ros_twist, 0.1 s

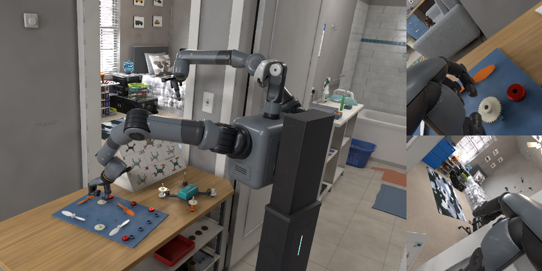R 685 -26 470, 24 -36 -90, 86 -36 37, 96, tips 17 -13 122, 29 106 123, 6 107 125, -18 107 121. L 588 448 32, 2 2 -100, -93 -37 -3, 12, tips 17 -26 108, 26 -66 109, 6 -43 74, -13 -40 66. Base. Camera -689 1024 828, 70 -64 -32, -65 -75 8

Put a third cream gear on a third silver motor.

right_twist: {linear: {x: 0.000, y: 0.000, z: 0.000}, angular: {x: 0.00, y: 0.00, z: 0.00}}
right_gripper: {position: 0.096}
right_thumb: {thumb_x: 0.000, thumb_y: 0.000, thumb_z: 0.000}
right_index: {index_x: 0.000, index_y: 0.000, index_z: 0.000}
right_middle: {middle_x: 0.000, middle_y: 0.000, middle_z: 0.000}
right_ring: {ring_x: 0.000, ring_y: 0.000, ring_z: 0.000}
left_twist: {linear: {x: 0.005, y: -0.015, z: -0.019}, angular: {x: 0.00, y: 0.00, z: 0.00}}
left_gripper: {position: 0.012}
left_thumb: {thumb_x: 0.000, thumb_y: 0.000, thumb_z: 0.000}
left_index: {index_x: 0.000, index_y: 0.000, index_z: 0.000}
left_middle: {middle_x: 0.000, middle_y: 0.000, middle_z: 0.000}
left_ring: {ring_x: 0.000, ring_y: 0.000, ring_z: 0.000}
cmd_vel: {linear: {x: 0.000, y: 0.000}, angular: {z: 0.00}}
